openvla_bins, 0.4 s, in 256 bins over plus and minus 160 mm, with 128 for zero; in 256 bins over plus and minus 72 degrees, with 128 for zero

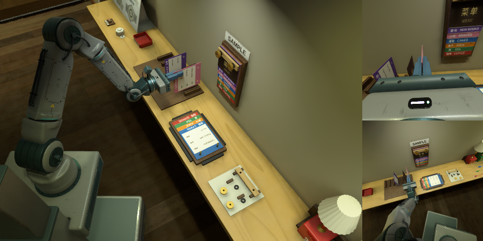R -5 -203 1211, 88 -38 29, 47 68 -56, 2. Base. Camera 984, -1 -61 -79

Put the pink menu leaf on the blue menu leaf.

127 126 124 128 128 128 0 128 128 128
